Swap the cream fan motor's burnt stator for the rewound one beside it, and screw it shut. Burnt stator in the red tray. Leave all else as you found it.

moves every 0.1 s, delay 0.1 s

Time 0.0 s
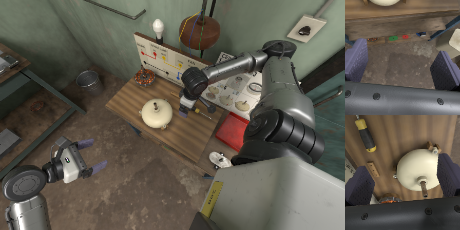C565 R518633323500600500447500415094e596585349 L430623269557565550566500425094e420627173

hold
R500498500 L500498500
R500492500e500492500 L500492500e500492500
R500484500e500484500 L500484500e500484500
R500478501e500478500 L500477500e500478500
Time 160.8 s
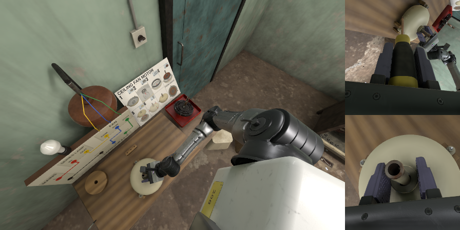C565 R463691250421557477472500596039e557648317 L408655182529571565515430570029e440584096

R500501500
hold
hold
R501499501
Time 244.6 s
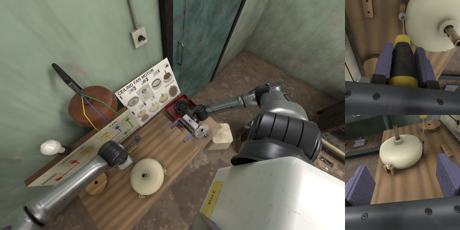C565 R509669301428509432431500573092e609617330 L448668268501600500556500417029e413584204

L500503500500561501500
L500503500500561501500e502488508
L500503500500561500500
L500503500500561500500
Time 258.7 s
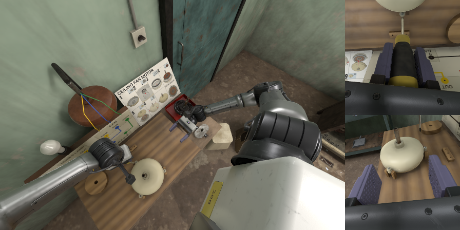C565 R505665298428511431431500572071e608617332 L451648265500600500419500441029e414556208

R494495494501500499493 L516477492505448489500e492493478
R493495493501500499500 L514487495506448485500e489504474
R494495493501499499493 L513496499506449482500e488515473
R493495494501499499500 L512503502504450479500e488524473
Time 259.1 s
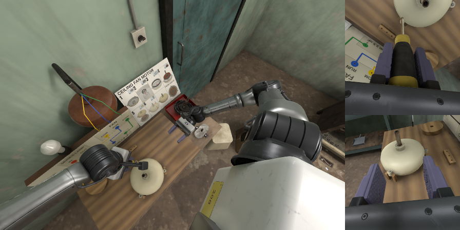C564 R502665295428513432431500573057e606618331 L456640262511599510481512403029e408555200

R494494494501499499495 L512504503502451476500e490528474
R495495495 L512506503499451474500e491532474
R495495495501500499495 L512508503497452472500e494537475
R495496495 L513510504495454470500e496539476
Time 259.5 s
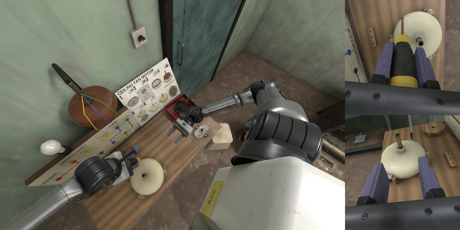C565 R500661293430515430429500571045e604616335 L463640263529591528555508417029e406565188

R496497495501500500496 L514510504493456468500e499543476
R496497496 L515511505491458465500e502545477
R497497496500499499497 L515512506489460463500e505544480
R497497497 L515513507487463462500
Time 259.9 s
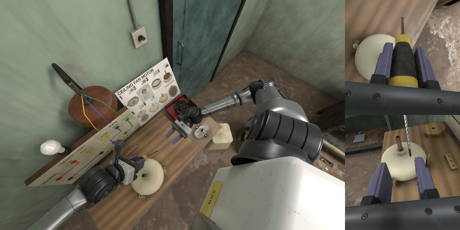C565 R498660290430516430429500571036e603616335 L469644264545577545589467468029e406583178

R497497498 L516514508486466461500
R498498498 L517515508483468460500
R498499498500500500497 L515514508483472461500e514537491
R498499499 L511510506490483474500
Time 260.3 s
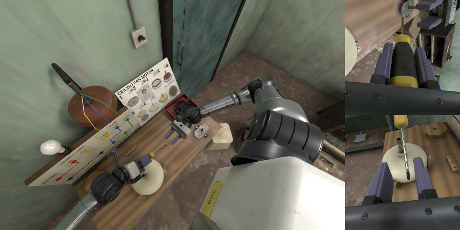C565 R497659289431517430429500570033e602616336 L475650268558558557558421520029e410602172

R498499499 L507507504499494488500
L504503502502499496500
L502501501
R500500500501500500500
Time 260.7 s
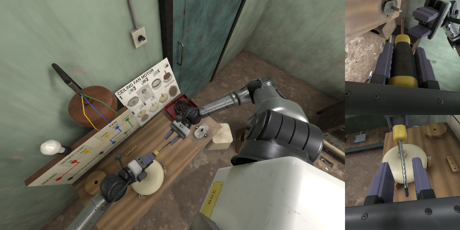C565 R497658289431517430429500570030e601617336 L479654270562547563532412534029e414610171

hold
hold
R495500494
R489499488
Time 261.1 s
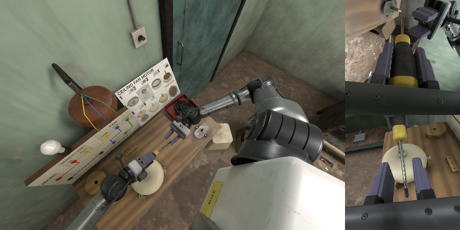C565 R497658289431517430429500570030e601616337 L479654270562547563532412533029e414610171

R483499482
R482500481
R484500483
R488500487
